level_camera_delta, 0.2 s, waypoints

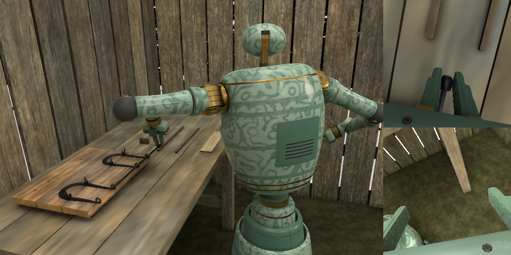R 637 721 1665, -78 54 31, 44 13 89, 110. L -176 581 1403, 9 96 28, 94 1 -33, 17. Base. Camera 1448, -2 34 94, 100 5 0

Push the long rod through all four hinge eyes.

L498499495500500500483 B500500500
